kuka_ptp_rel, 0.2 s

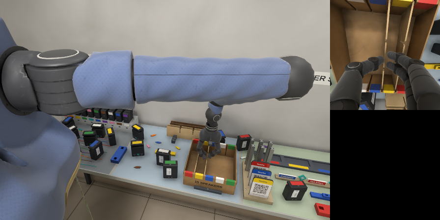R joints 87 84 -121 103 -56 -7 29, 508 -686 106, 1 2 -100, 22 98 2, 5, tips 0 -14 175, 15 14 178, -15 14 177. Torso joints 922. Base. Camera -378 -494 923, 86 4 -51, 4 -100 -1

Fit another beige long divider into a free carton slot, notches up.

PTP_REL {A1 2.22, A2 -0.87, A3 2.53, A4 0.56, A5 -4.88, A6 0.47, A7 -5.60}
GRIP(8.7)
SET_thumb({thumb_x 0.0, thumb_y -1.3, thumb_z 0.0})
